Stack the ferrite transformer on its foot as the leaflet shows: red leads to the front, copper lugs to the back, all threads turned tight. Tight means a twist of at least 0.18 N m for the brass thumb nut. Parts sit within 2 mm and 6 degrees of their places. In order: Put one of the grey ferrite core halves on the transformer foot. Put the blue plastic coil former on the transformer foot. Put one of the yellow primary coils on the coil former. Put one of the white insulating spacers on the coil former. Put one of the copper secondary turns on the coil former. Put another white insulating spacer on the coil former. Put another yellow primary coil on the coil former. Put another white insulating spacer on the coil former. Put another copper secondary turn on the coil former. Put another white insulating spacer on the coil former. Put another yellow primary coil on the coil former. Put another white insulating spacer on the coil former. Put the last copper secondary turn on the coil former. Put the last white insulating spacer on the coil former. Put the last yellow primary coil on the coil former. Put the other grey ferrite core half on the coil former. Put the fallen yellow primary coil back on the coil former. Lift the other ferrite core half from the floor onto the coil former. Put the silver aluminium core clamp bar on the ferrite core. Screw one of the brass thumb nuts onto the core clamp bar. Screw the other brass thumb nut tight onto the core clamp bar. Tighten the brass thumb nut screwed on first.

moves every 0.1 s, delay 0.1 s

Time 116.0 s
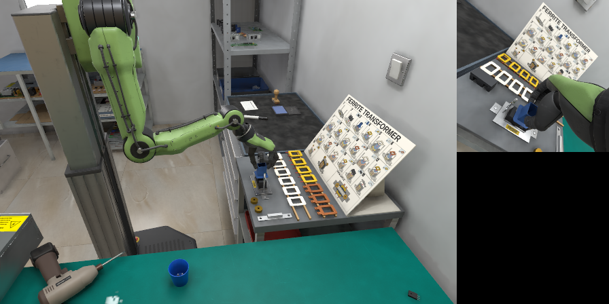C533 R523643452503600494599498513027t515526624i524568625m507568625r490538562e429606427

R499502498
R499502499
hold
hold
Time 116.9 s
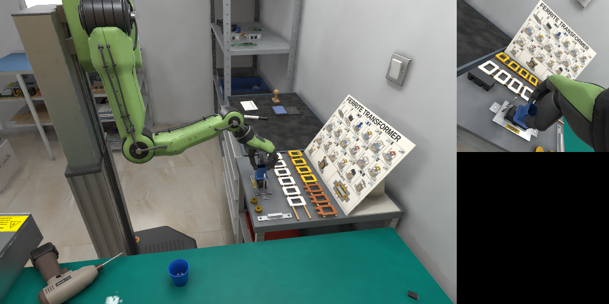C533 R523644451502600496599498510027t515526624i524568625m507568625r490538562e428606426

R500503500
R500503499
R500502500
R500501501
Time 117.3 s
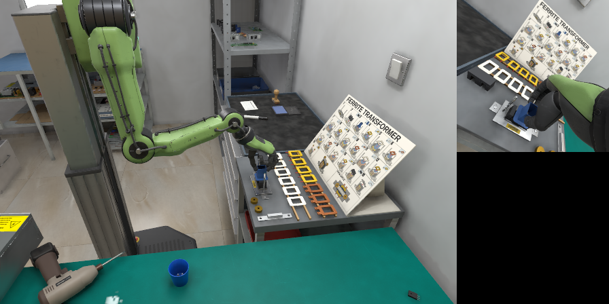C533 R523645451503600496599498510027t515526624i524568625m507568625r490538562e428606426

hold
R501501500
R500502500
R499502500
R499506500
R500511500
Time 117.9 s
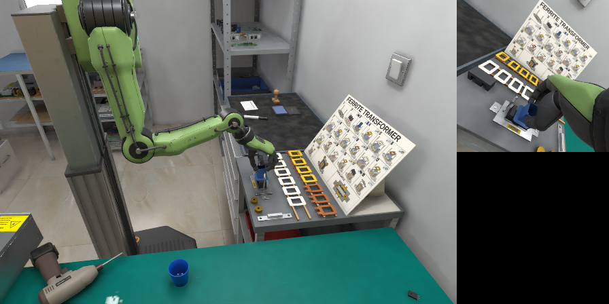C533 R523646451503600496599497510026t515526624i524567625m507568625r490538562e428606426

R500515500
R500514500
R500509499500500500500
hold
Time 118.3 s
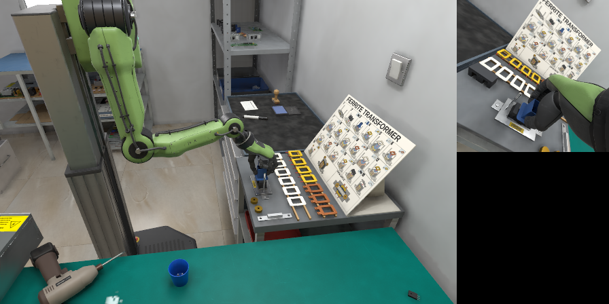C533 R523650451503600496599498510026t515526624i524567625m507568625r490538562e428606427

R499502500
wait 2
R500501499
R499499499500500500500
hold
